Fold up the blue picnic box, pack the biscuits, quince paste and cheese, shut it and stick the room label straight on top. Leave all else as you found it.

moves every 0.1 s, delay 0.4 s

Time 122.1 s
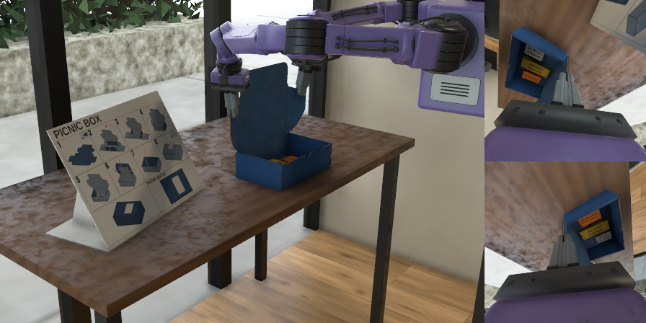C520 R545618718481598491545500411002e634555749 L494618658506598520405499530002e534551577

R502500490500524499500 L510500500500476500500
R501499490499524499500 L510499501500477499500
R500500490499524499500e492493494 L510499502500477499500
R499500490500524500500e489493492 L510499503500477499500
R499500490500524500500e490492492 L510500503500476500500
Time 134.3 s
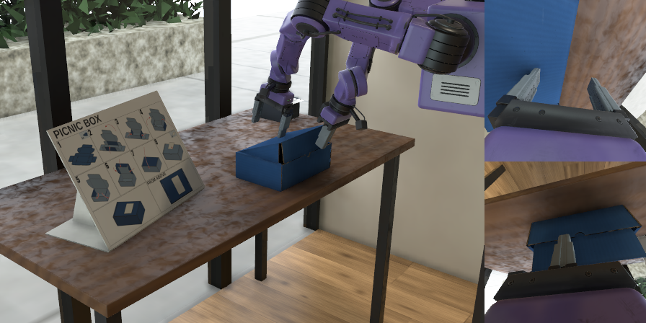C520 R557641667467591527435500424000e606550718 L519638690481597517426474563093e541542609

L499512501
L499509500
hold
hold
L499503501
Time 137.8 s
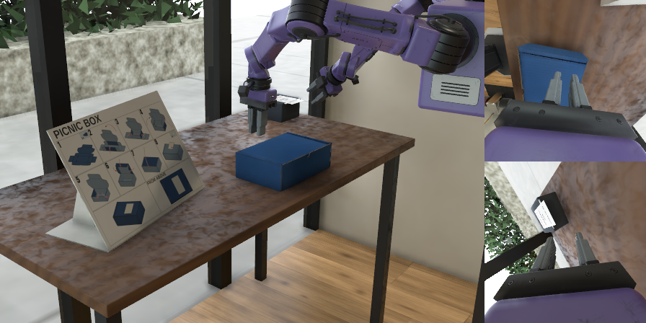C520 R561636790452563561534577447040e649545754 L510632663498600502423497564019e536541591

hold
hold
hold
hold
hold
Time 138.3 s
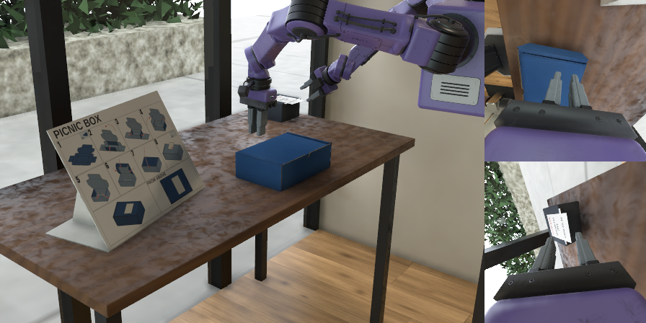C520 R558639806447559561546581463040e645549754 L510632663498600502423497564019e536541591

hold
hold
L500500499
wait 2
R494513507500501500504
R488524514
R483526520
R482517520500501500500
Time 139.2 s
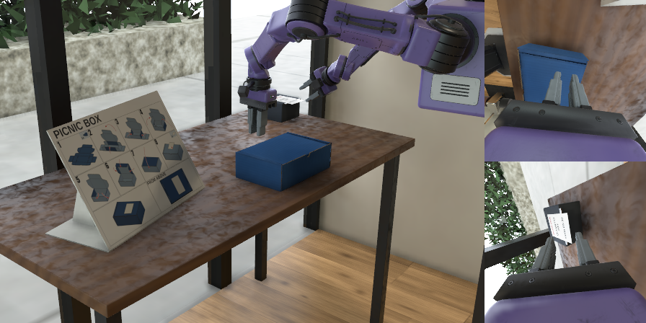C520 R557639806446558561546581463040e645549754 L510633663498600502423497564019e536541591

R485507518
R488500513
R493498508
L500500500
hold
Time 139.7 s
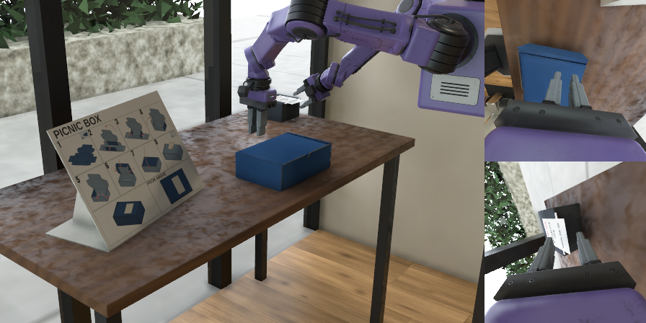C520 R552647813447558562545581462044e637558750 L510633663498600502423497564019e536541591

R500500500500500500460
R500500500500500500460
R500499500500500500460
hold
hold
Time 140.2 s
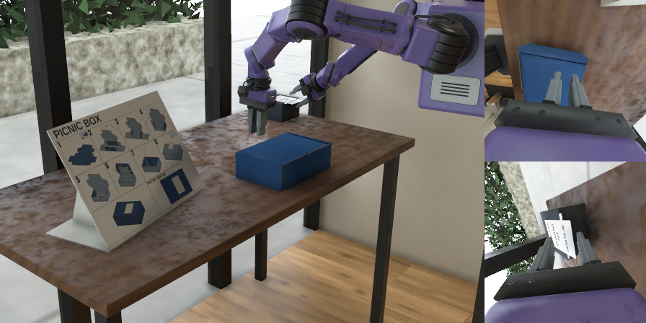C520 R549647816447558562545581462044e633561748 L510633663498600502423497564019e536541591

hold
hold
hold
hold
hold
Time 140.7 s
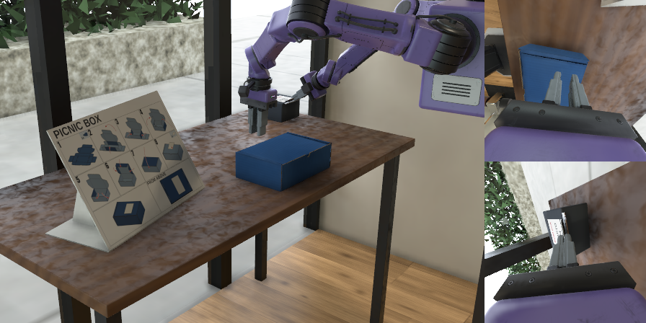C520 R550645815447557562544582463001e634560748 L510632663497600502423497564019e536541591

R501499499
R502490497
R503477496
R505464495 L501499499
R508453493
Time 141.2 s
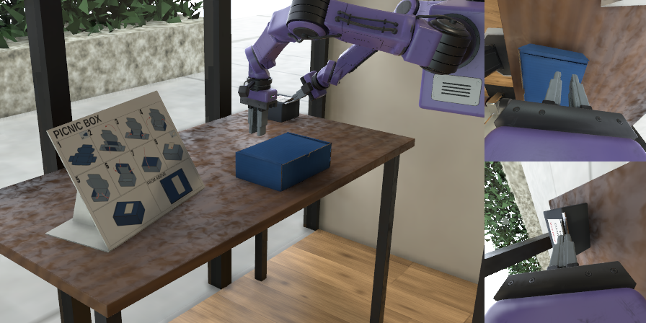C520 R550645815447557562544582463001e634560749 L510632663497600502423497564019e536541591

R508451489
R503466474500500500500 L500500501
R498483457501500501500
R494496441
R492498433502500502500
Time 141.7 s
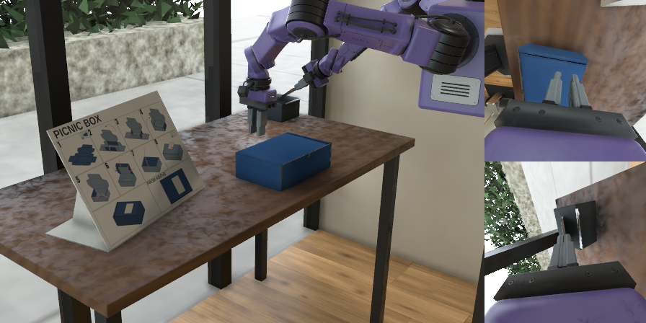C520 R551632813447558562545581463000e637549750 L510632663498600502423497564019e536541591

R491499430502500502500 L500500498
R491500429502500503500e490499495 L500500499
R491501430502500503500e486501493
R492501431502500503500e482502491
R492500431502500502500e477502488
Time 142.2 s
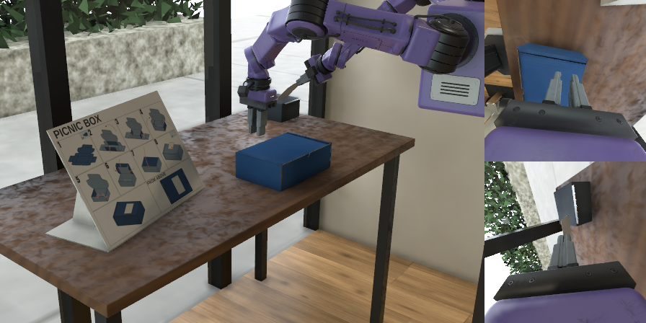C520 R551625793446556563544582464000e642538750 L510633663498600502423497564019e536541591

R493500431502500502500
R493501431502500502500
R493501431502500502500
R492501432502500502500
R493501432502500502500e467511474
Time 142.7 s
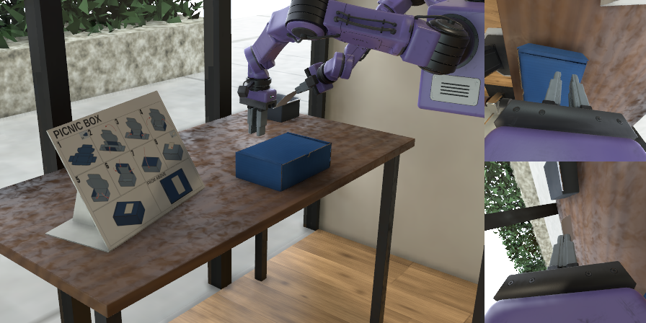C520 R547625762444552564540585466000e636538747 L510633663498600502423497564019e536541591

R493501432502500503500e466513470
R493501431502500503500e467515468
R492500432502500503500e466514462
R492500432502500502500e469515461
R493501431502500502500e471515458
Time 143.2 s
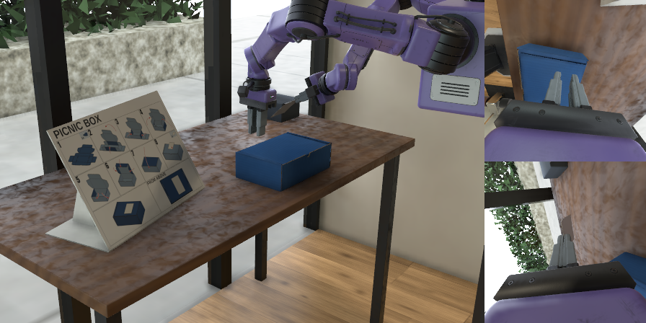C520 R544626732443548566538587469000e622540737 L510633663498600502423497564019e536541591

R493501431502500502500e473518455
R493500431502500502500e476518453
R493500434
R495500445501500501500
R496500460
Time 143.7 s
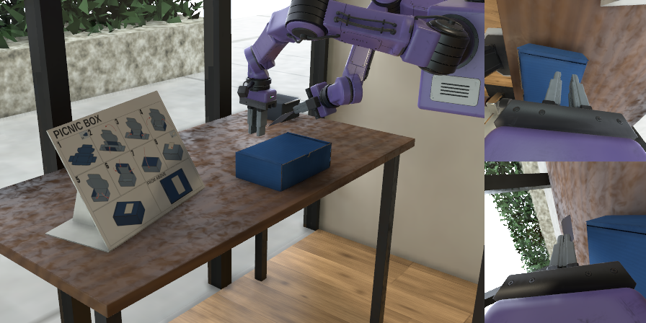C520 R541626703441544568534589471000e608546722 L510633663498600502423497564019e536541591

R499501479
R499500492
R500500499
hold
hold
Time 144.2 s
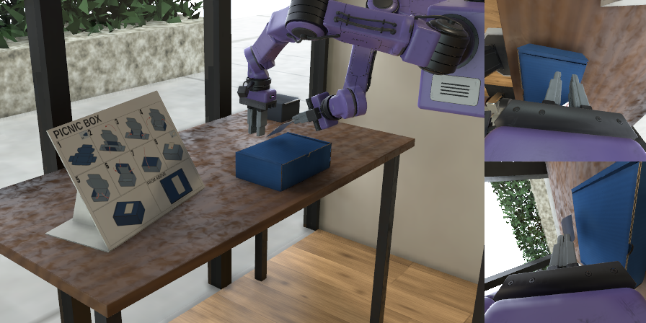C520 R539626678441542569533591473000e600553702 L510633663498600502423497564019e536541591

R501508499e500514504
R502516499e501524505 L502500502
R503520499e501527504 L511500513
R502517499e501520501 L522500527
R504516497e501519499 L533502538
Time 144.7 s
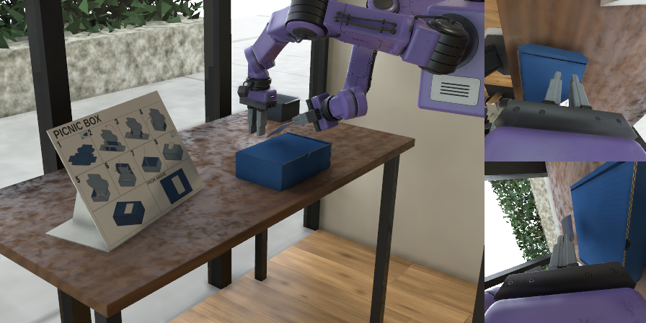C520 R539626677440542568533591473000e600553700 L510633663498600502423497564019e536541591

R506516495e502522500 L538504544
R507518494e502522498 L538509543
R507519494e502520497 L534514539
R505518496e502518496 L523521527
R504517496e503517498 L514528516
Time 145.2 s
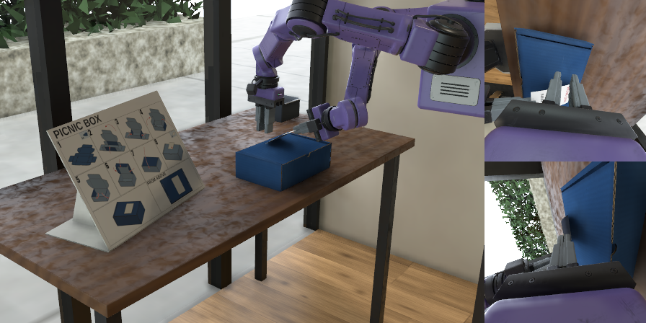C520 R540634676441542569533591473000e600562702 L517633672498600502423497564019e537541597

R503513497e503516499 L505529506
R502509498e503514501 L502526501
R500505500e502509501 L500519500500500499500
R500502500500501500512e502506501 L500513500499500498500
Re501502500 L500507500500500500500
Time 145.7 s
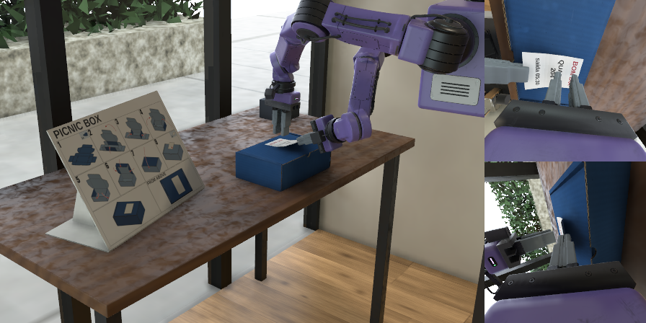C520 R542642674441542569532591473000e601571701 L529641685498600501423497564019e541545611

R501499499 L500504500502500503500
R504497496
R507495492 L500503500500500500500
R513491485
R516489481 L500502500
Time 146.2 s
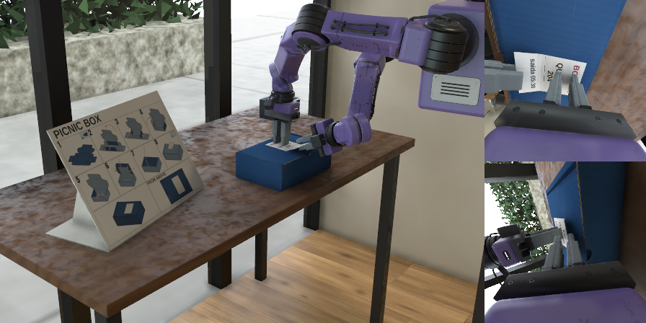C520 R542644674441542569532591473012e602575701 L529648686498600501423498564019e542551613

R513490484 L500495500
L502487498
R501498498500500500500 L510479491
L521479482
R501500500 L529488476e495478479
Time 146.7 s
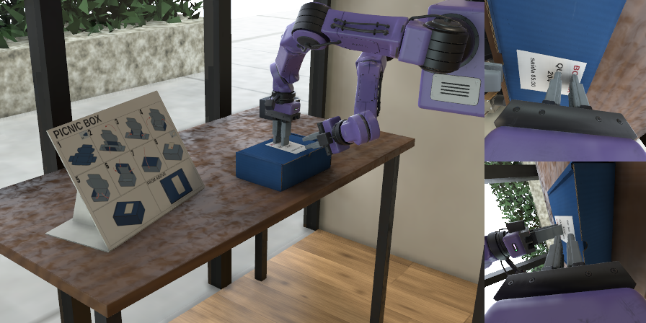C520 R547640669441542569532591473012e602574700 L529648686498600502423497564019e542550613

L530500474e496485483
L521513482
L510520491
L503521498499500498500
L500516500498500498500
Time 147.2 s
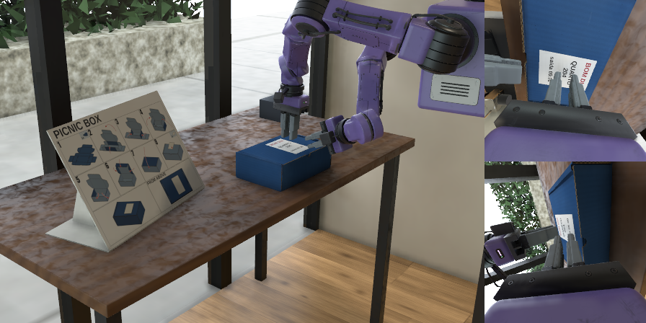C520 R548640667441542569532591473012e601573699 L536641680497600502423496564019e541542608

L500508500500500500500
L500503499502500503500
L500503499503500503500
hold
hold
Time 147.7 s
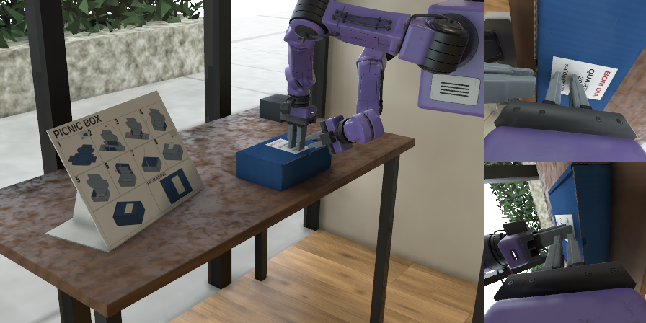C520 R548640668441542569532591473012e601573699 L540648677499600501423499564019e540544608

hold
hold
L500490499499500499500
R500498501500500500518 L499475499498500498531
R502485503e500494509 L489457500e499482486
R505471506500500500533e500485516 L479448499499500499540e499480481
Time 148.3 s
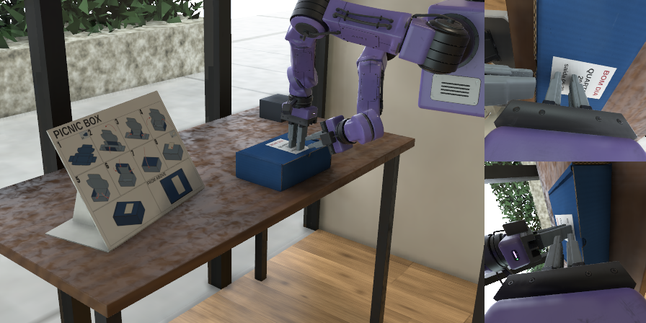C520 R548640667441542569532591473012e601573699 L540648677496600504423494564019e540542607

R508460509e500477520 L470445498500500500540e498482479
R508460510e501474520 L467449496500500500540
R506471507 L475466496500500500540
L487483498500500500540
L497496499499500500521
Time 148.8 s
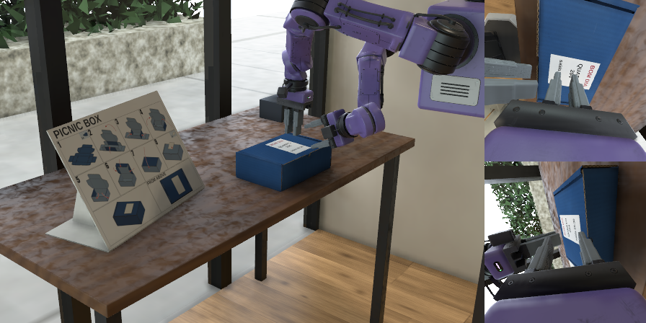C520 R549634669441542569533590472050e601571701 L535634676498600502423497564019e540537604

hold
hold
hold
hold
hold
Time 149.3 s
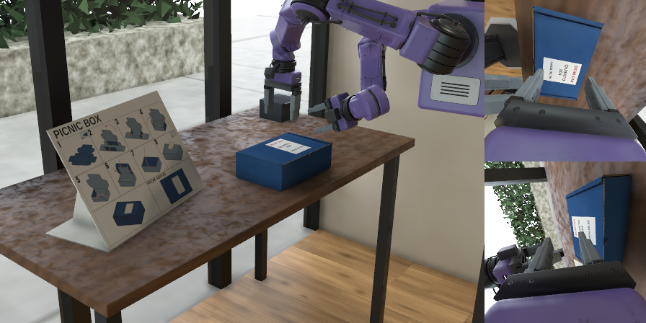C520 R551625671441542569533590472050e601564706 L528623675498600502423497564080e540533598

hold
hold
hold
hold
hold
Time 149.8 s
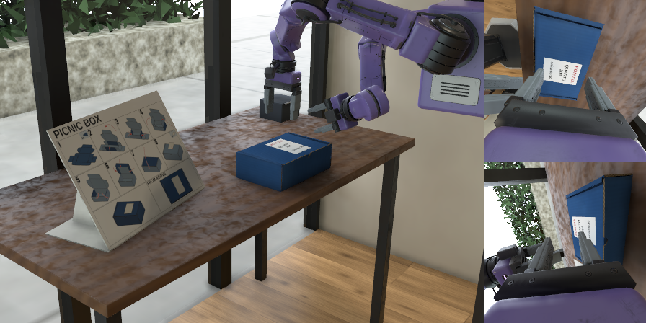C520 R551625671441542569533591473050e601564706 L528623675498600502423497564080e540533598

hold
hold
hold
hold
hold
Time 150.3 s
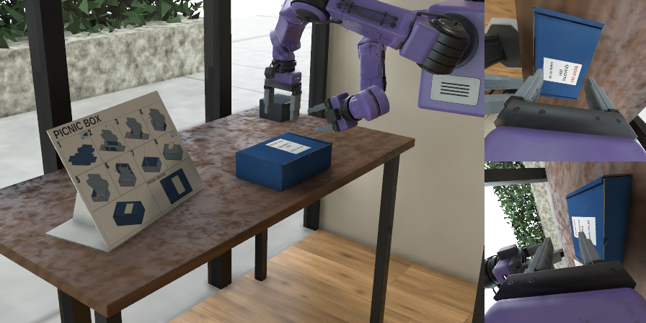C520 R551625671441542569532591473050e601564706 L528623675498600502423497564080e540533598

done
